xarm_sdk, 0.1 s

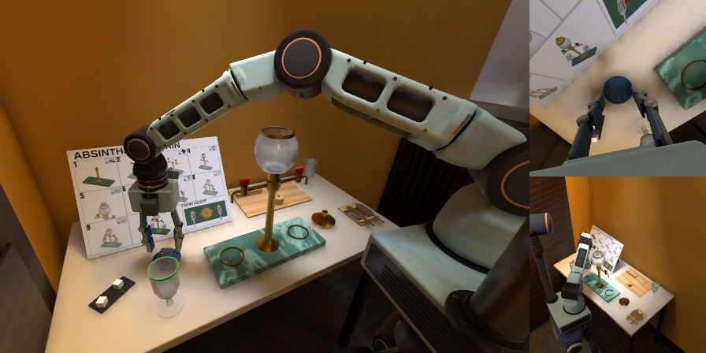R 369 549 68, 1 -1 -100, -21 -98 0, 60. Base. Camera -164 459 535, 84 -28 -46, -29 -96 6
arm.set_servo_cartesian([368.9, 549.1, 67.6, 179.8, -0.5, -12.1])
arm.set_gripper_position(367)
base.move(0.0, 0.0, 0.0)

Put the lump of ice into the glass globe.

arm.set_servo_cartesian([367.0, 549.2, 57.6, 179.8, -0.5, -11.6])
arm.set_gripper_position(328)
